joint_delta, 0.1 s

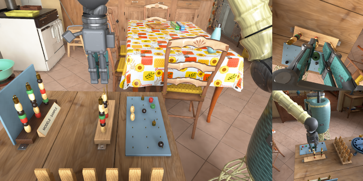R joints 153 31 30 109 -43 -66 42, 671 -209 177, 0 0 -100, -6 -100 0, 19. Torso joints 466. Camera 613 266 427, -10 -84 -54, -100 9 4

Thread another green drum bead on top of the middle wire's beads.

R495497502495500505500494
